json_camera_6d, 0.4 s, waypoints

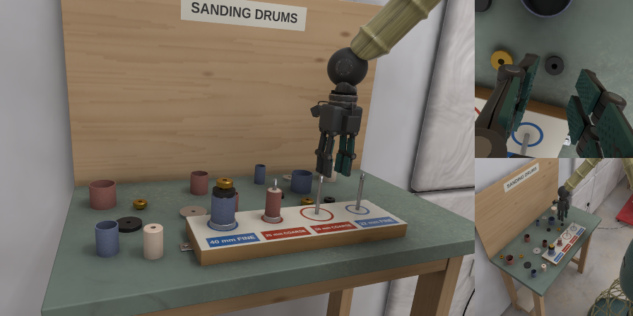R 230 21 828, -6 96 26, 94 -3 34, 40. Camera 1180, 5 -96 -27
{"arm": {"position": [0.230, 0.021, 0.828], "rotation": [-0.332, -0.264, 0.906, 0.941, -0.031, 0.336], "gripper": 0.040}}

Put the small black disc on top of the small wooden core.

{"arm": {"position": [0.227, 0.088, 0.846], "rotation": [-0.331, -0.267, 0.905, 0.942, -0.036, 0.334], "gripper": 0.040}}
